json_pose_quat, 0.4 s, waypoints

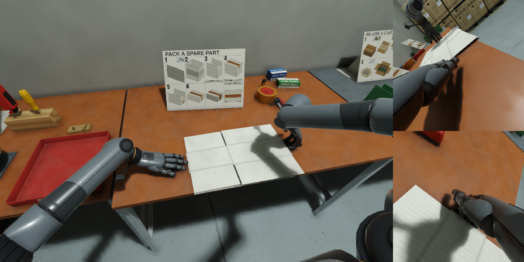R 539 -498 841, 3 39 -92, -5 -92 -39, 0, tips 67 95 79, 27 83 105, 6 85 112, -16 83 106. L 541 21 790, 0 -17 -98, 6 98 -17, 29, tips 58 -103 74, 33 -143 96, 6 -155 100, -22 -144 97. Base. Head -14 46. Camera 127 -20 1444, 68 -17 -72, -25 -97 0
{"right": {"position": [0.539, -0.498, 0.841], "rotation": [0.200, -0.979, 0.026, -0.011], "gripper": 0.000, "thumb": [0.067, 0.095, 0.079], "index": [0.027, 0.083, 0.105], "middle": [0.006, 0.085, 0.112], "ring": [-0.016, 0.083, 0.106]}, "left": {"position": [0.541, 0.021, 0.790], "rotation": [0.002, 0.028, 0.996, -0.087], "gripper": 0.029, "thumb": [0.058, -0.103, 0.074], "index": [0.033, -0.143, 0.096], "middle": [0.006, -0.155, 0.100], "ring": [-0.022, -0.144, 0.097]}, "base": [0.000, 0.000, 0.000], "head": [-0.248, 0.798]}

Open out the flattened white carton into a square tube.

{"right": {"position": [0.543, -0.475, 0.850], "rotation": [0.201, -0.979, 0.026, -0.011], "index": [0.028, 0.080, 0.104], "middle": [0.006, 0.085, 0.110], "ring": [-0.015, 0.077, 0.105]}, "left": {"position": [0.540, 0.019, 0.788], "rotation": [-0.001, 0.029, 0.997, -0.075], "gripper": 0.026, "thumb": [0.058, -0.104, 0.074], "index": [0.033, -0.142, 0.097], "middle": [0.006, -0.151, 0.104]}, "base": [0.000, 0.000, -0.001]}
